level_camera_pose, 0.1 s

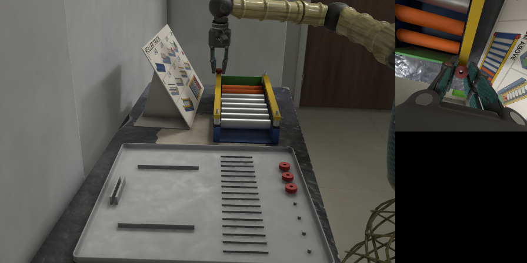R 87 457 1621, 0 100 0, -99 0 12, 25. Base. Camera 1335, 0 41 91, 100 -1 0
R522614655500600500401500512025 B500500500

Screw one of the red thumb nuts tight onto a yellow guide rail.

R522615655500600500415500553000
